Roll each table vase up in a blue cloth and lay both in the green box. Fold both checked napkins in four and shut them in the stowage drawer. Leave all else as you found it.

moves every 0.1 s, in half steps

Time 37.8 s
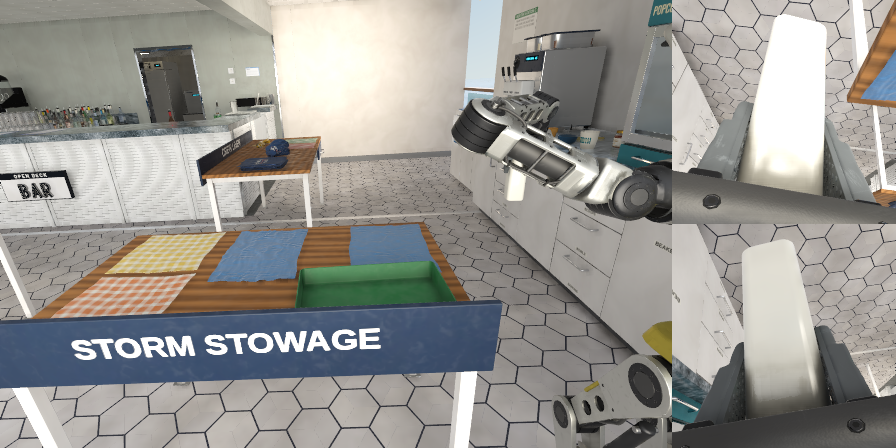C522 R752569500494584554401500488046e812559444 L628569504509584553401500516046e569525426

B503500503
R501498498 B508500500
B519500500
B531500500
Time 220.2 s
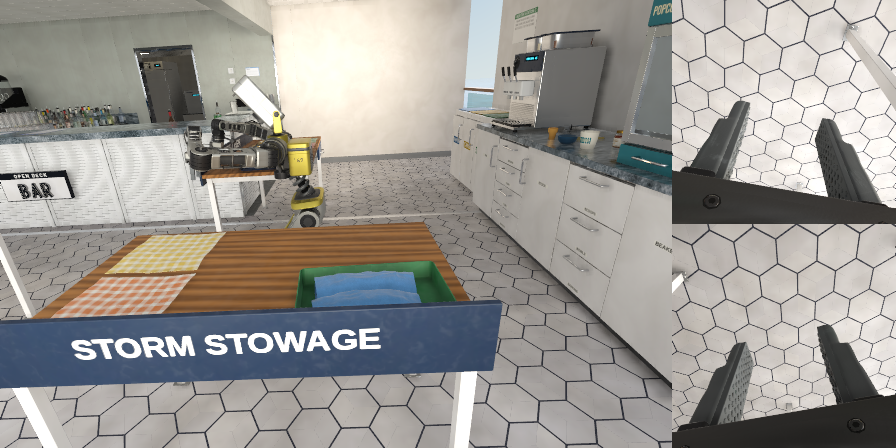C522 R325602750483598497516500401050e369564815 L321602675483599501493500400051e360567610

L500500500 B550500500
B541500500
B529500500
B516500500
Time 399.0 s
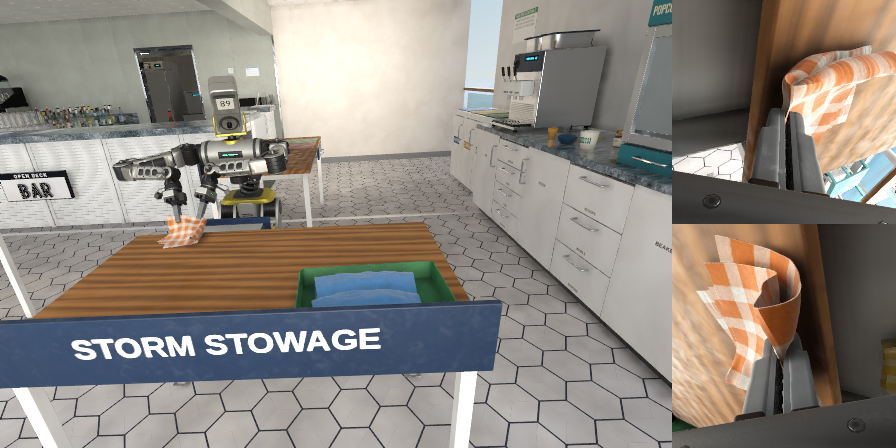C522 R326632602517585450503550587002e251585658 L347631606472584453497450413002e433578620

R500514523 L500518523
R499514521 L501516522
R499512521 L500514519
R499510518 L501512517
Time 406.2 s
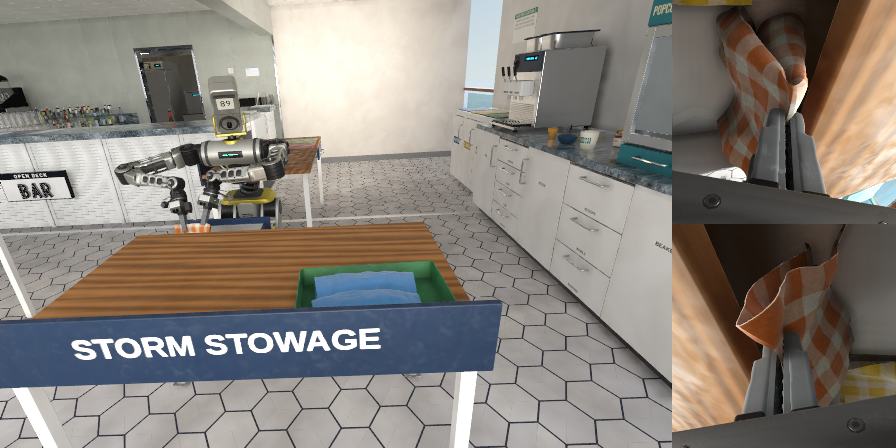C522 R326648614518589458504542591002e249590662 L346642615473588460497458410002e431584620

R499522518506500501500 L500520523507500500500
R499520518507500500500 L500520523507500500500
R499520521507500500500 L499520525507500500500
R499522521509500501500 L499522525509500501500
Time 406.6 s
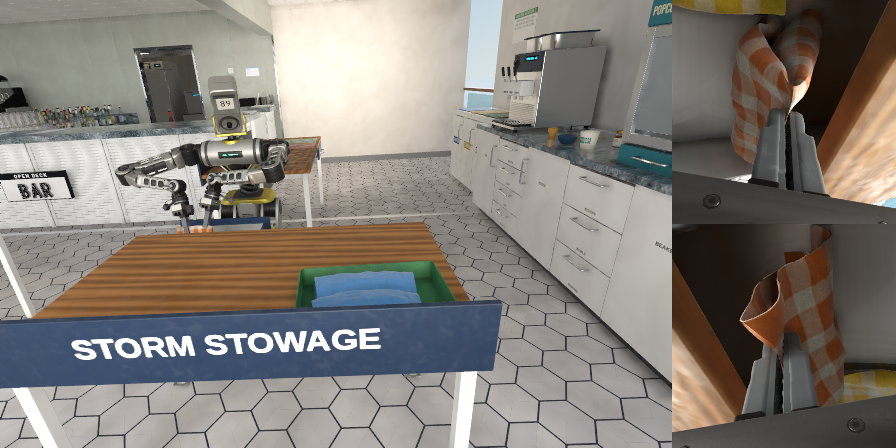C522 R326652619518591463504537593002e249591663 L346646620473590465497463407002e430587620

R501522522509500501500 L501522526509500501500
R500522523510500499500 L501522526509500501500
R499522525510500499500 L501522526510500499500
R500520523509500501500 L499524525510500499500
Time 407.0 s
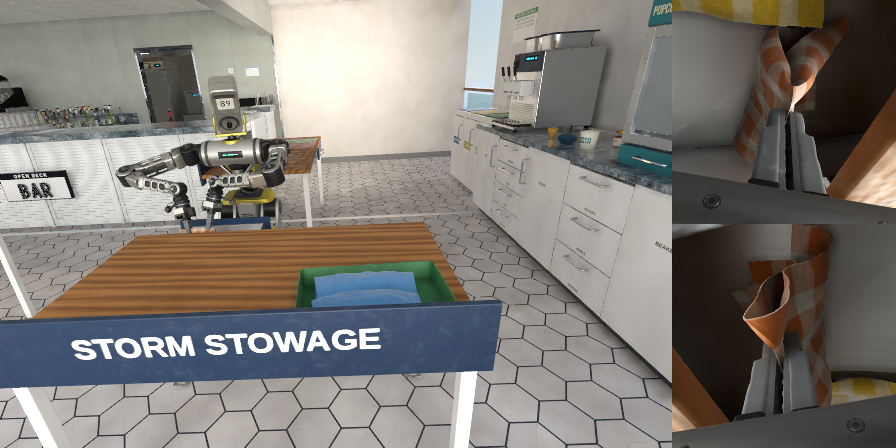C522 R326657624518594470504530595002e249592664 L346651626473592472497470405002e429591621

R500520523509500501500 L499524525509500501500
R499518525510500499500 L501524526509500501500
R499516525510500499500 L501524526510500499500
R502516524510500499500 L501522526510500499500
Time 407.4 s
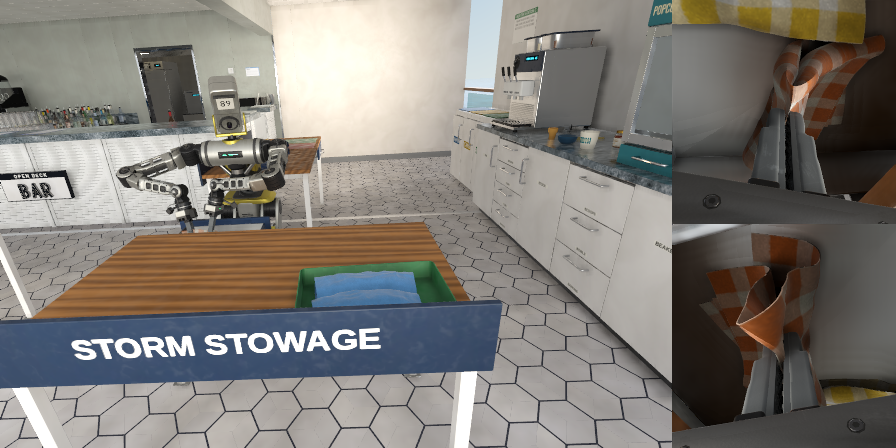C522 R326661629518595476504523597002e249594664 L346657632473594478497476403002e429595621

R502514524510500499500 L499522525510500499500e496512502
R500514523510500499500 L499522525512500500500e496510502
R499514525511498502500 L499520525512500500500
R500512523511500502500 L502520524510500499500
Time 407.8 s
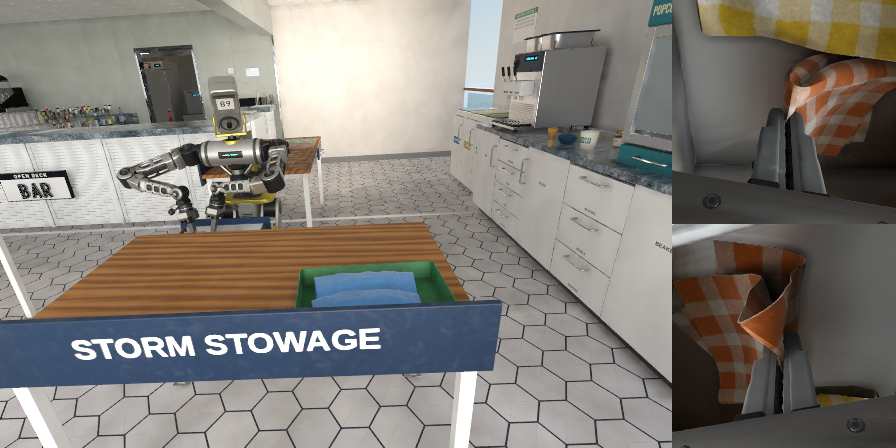C522 R326664635518597484503516599002e249595665 L346661637474595486497484401002e428598622

R500512523510500499500 L500520523509500501500
R500512523510500499500 L500518523509500501500
R499510521510500499500 L501516522510500499500
R499508521509500501500 L501516522510500499500
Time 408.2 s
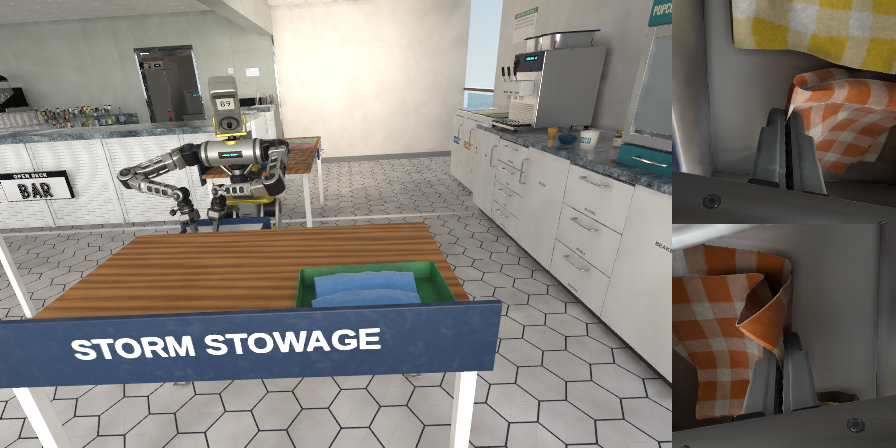C522 R326667639519598491504508600002e249595665 L346665642474596493497491400002e428601623

R499508521507500500500 L501514522507500500500
R501508522507500500500 L502512520507500500500
R499506521507500500500 L502512520507500500500
R499504521507500500500 L501512517505500499500
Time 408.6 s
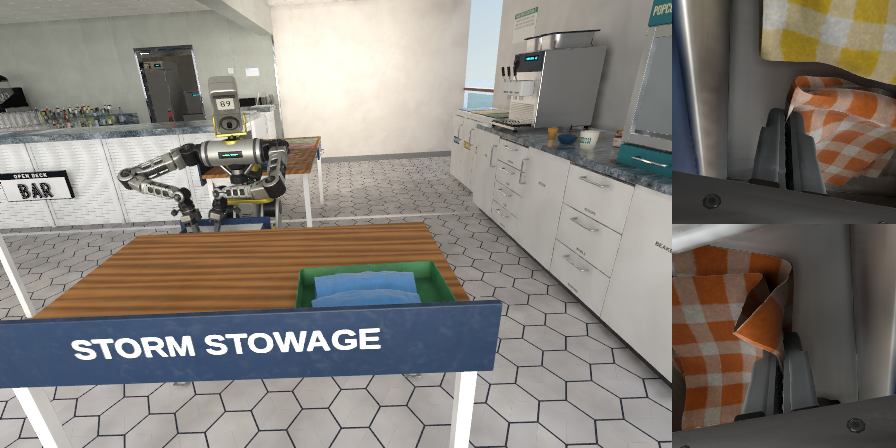C522 R326668644519598496503503600002e249596666 L346668647473596497497496400002e428604624

R499504518 L502510515505500499500
R500504516504500500500e498496499 L503508514505500499500
R501502514 L502506513505500499500
R499500509
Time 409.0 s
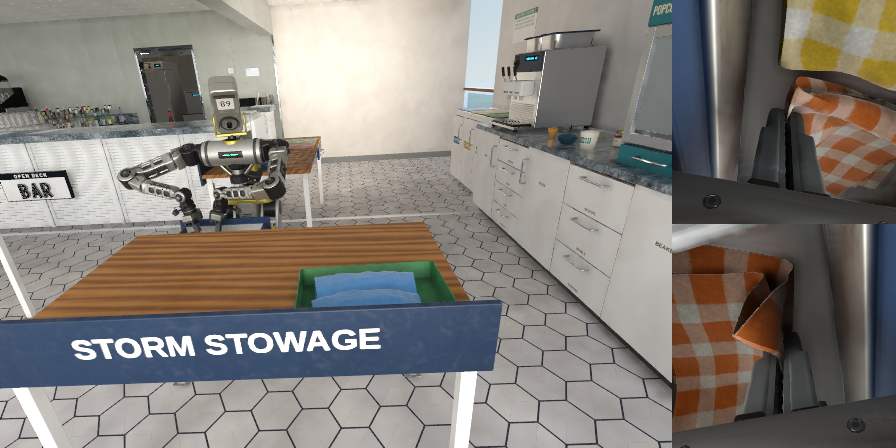C522 R326669648519598499503500600002e248596666 L346669650474596501497500400002e428606625

R498500503 L502502501
hold
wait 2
R498500499500500500513
hold
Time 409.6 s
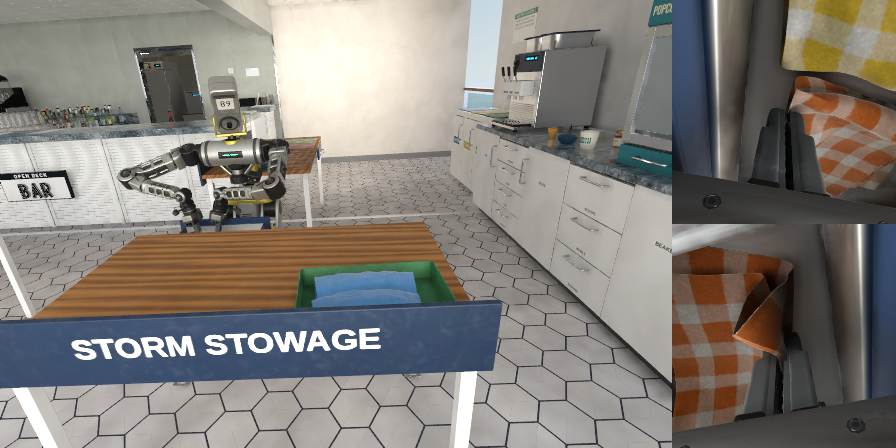C522 R326669648519598499504500600010e248596666 L347669650474597501497500400002e428606625

R500498500
R502498501
hold
R500498504504500500500
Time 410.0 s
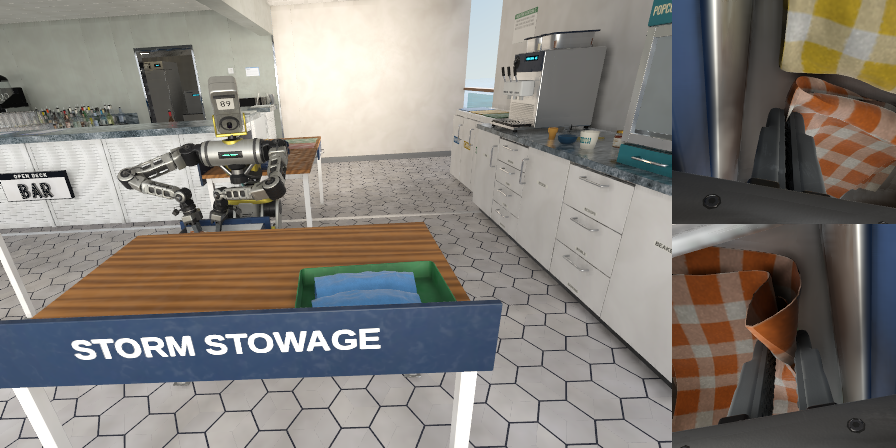C522 R326669648519598499504500600015e248596666 L347670650474597501497500400002e428606625

R498496511510500499500
R499490513517500499500
R496482514522500499500
R495474513522500499500
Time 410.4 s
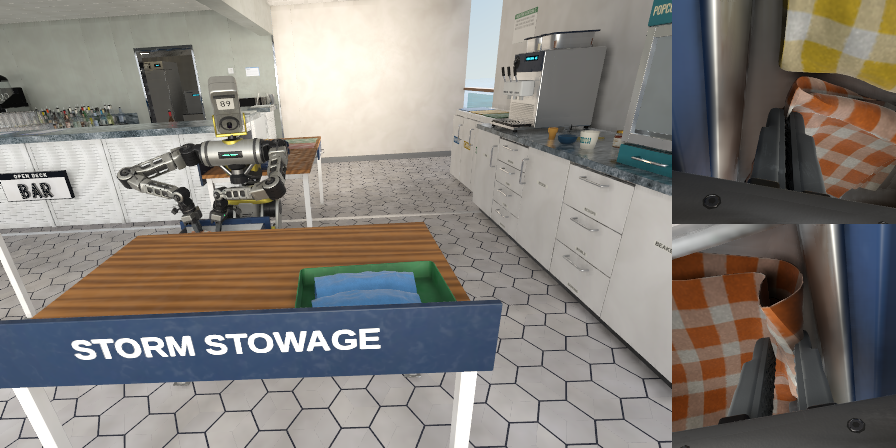C522 R326667651520597511503489599015e248595666 L347669650474597501497500400002e428606625

R493466512522500499505
R494458506517500503500
R491452499509498508523
R488454486499490509500
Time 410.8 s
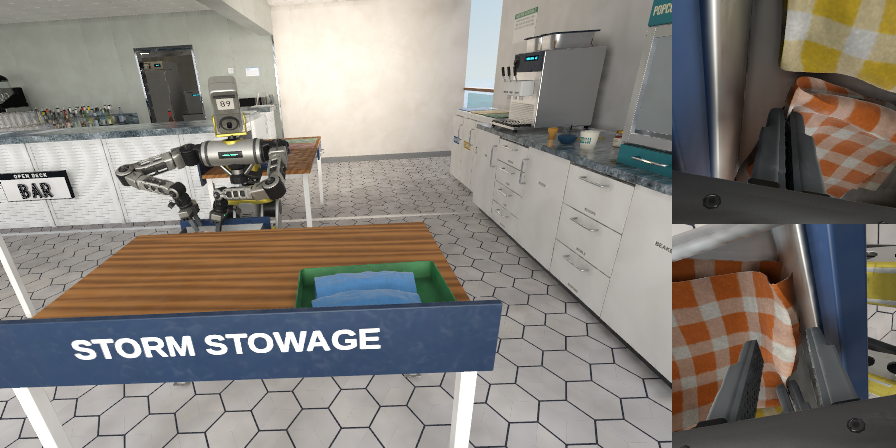C522 R324658652518596522503477597040e248591665 L347669650474597501497500400002e428606625

R485462467488482512530
R483476450481476512500
R480488439478472513521
R480500437477472512500
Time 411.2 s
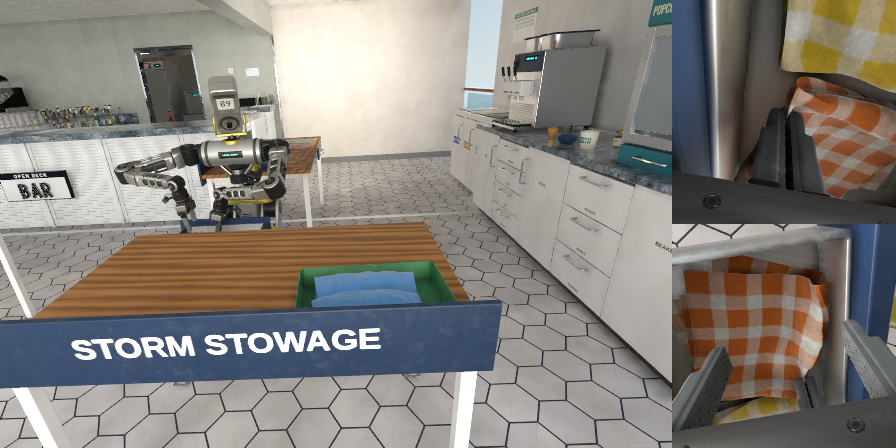C522 R320652642506599512488488599090e250589660 L347669650474597501497500400002e428606625

R482510440476472509500e504494489
R487512460483480506500e501492494
R495506485492492502500e501496498
Re502504501
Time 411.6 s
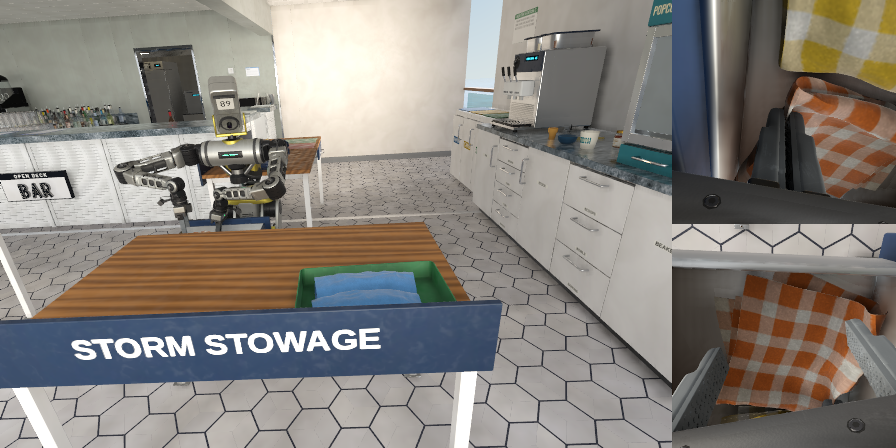C522 R317654634500600501474499597090e250588658 L347669650474597501497500400002e428606625

hold
R500500500
R500500500500500500504
R499516495501500498500
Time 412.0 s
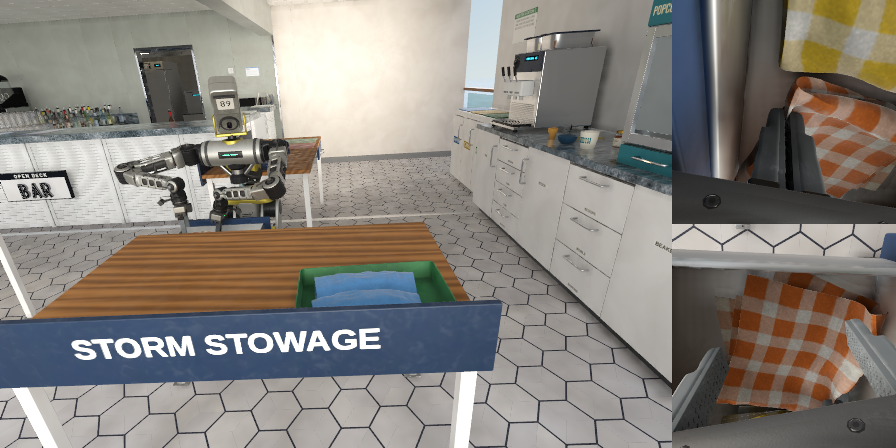C522 R317654634500600500474500597090e250588659 L347669650474597501497500400002e428606625

R495540485501498494500
R493556484502496492500
R493562489501498494500
R494556494
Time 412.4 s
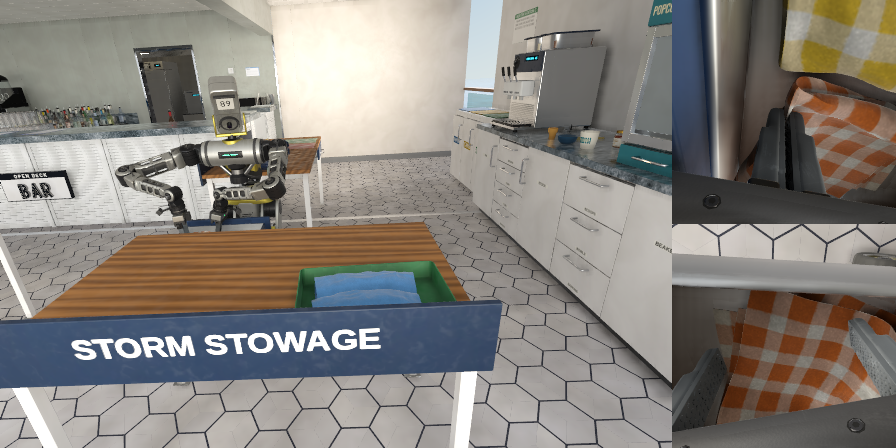C522 R316663631504600502473499596094e250592660 L347669650474597501497500400002e428606625

R495548497498498499500
R498540496
R499532497500498500500
R500526500
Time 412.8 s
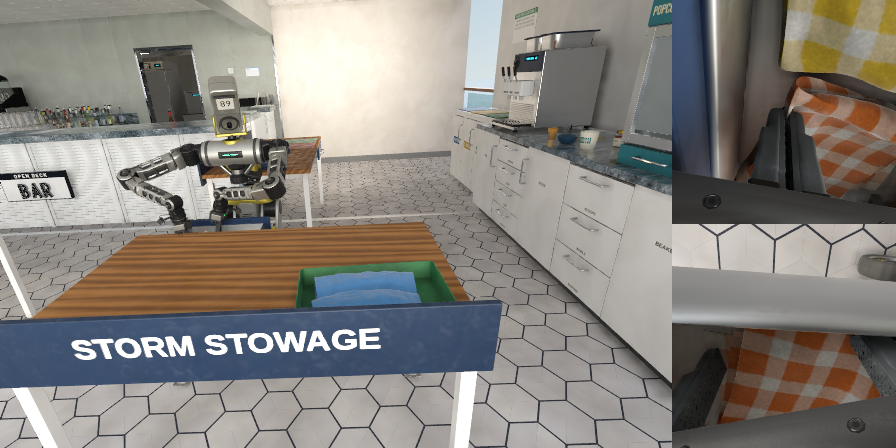C522 R315674630505600502471500596094e251596660 L347669650474597501497500400002e428606625

R500520500
R500514500
R500510500
hold
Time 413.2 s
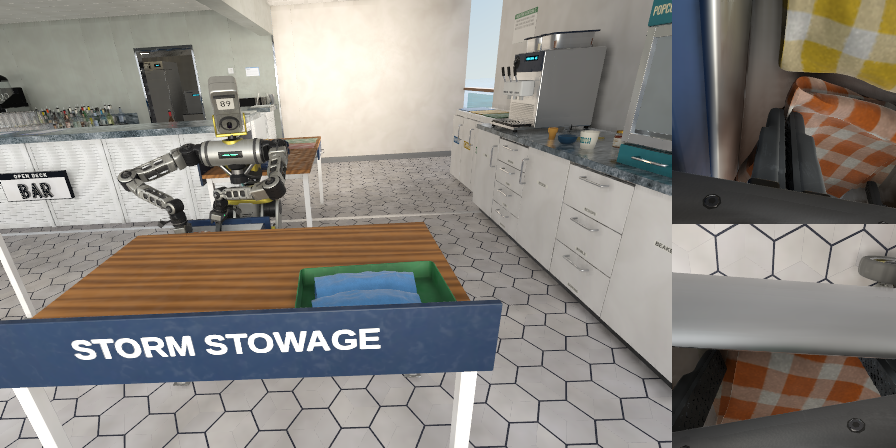C522 R315678630505600502471500596094e252597659 L347669650474597501497500400002e428606625

R500502500500500500497
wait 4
R500504500
R500506500
hold
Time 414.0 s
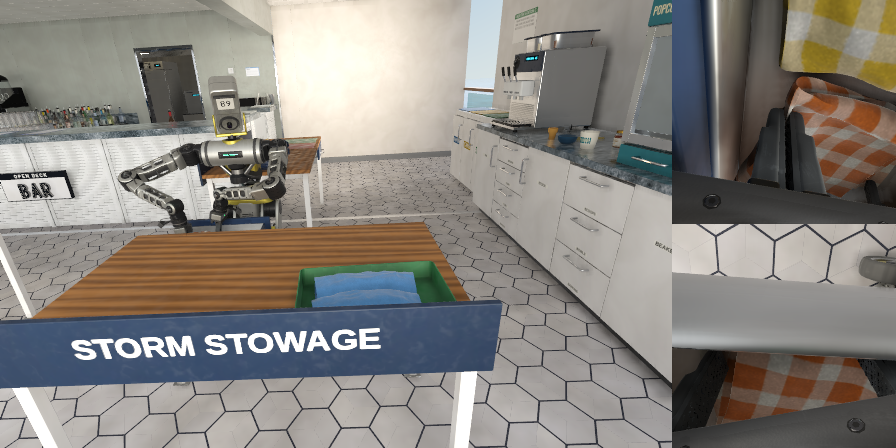C522 R315678630505600501471500596091e252597659 L347669650474597501497500400002e428606625

hold
R501506498500500500497
R502506497500500500492
R501506494500498500500
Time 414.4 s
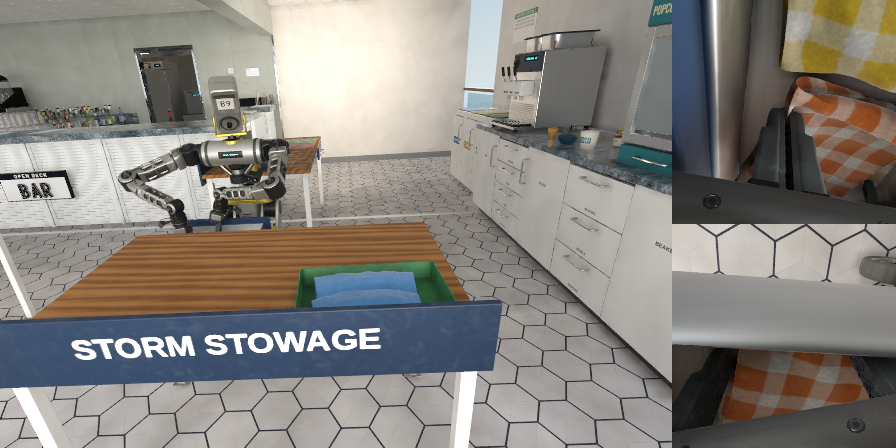C522 R316678629505600501471500596083e252597659 L347669650474597501497500400002e428606625

R500506493501498498493
R500506493501498498500
R500506493500498500494
R500506493500498500500
